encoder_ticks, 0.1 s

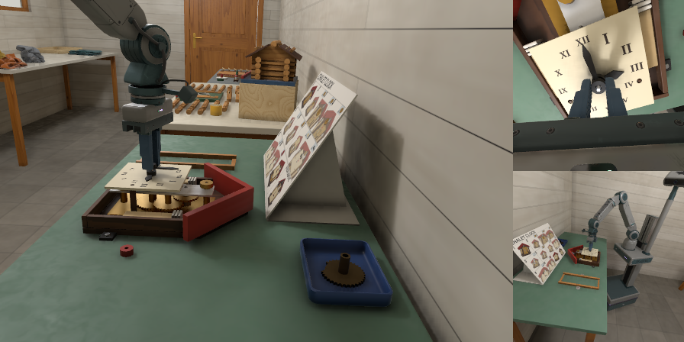R joints 18 31 33 106 -21 49 -114, 543 65 927, 0 1 -100, -65 -76 0, 17. Torso joints 496. Base. Camera 414 -680 1186, 41 84 -35, 91 -42 5
2248,2403,2418,3259,1805,2600,749,17,496,0,0,2048

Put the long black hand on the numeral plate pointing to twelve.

2245,2409,2415,3261,1800,2593,752,0,496,0,0,2048
